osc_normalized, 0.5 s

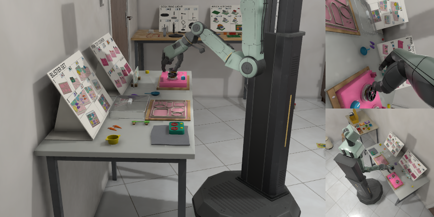R 252 -374 118, -9 -47 -88, 98 -19 0, 27, tips 19 24 149, 20 88 150, 8 52 89, -13 48 79. Base. Camera 1319 1229 601, -50 -79 -35, -84 54 -1

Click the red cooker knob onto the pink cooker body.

[0.609, 0.326, -0.014, 0.320, -0.093, -0.324, 0.53, 0.000, 0.000, 0.000, 0.000, 0.000, 0.000, 0.000, 0.000, 0.000, 0.000, 0.000, 0.000, 0.000, 0.000, 0.000]
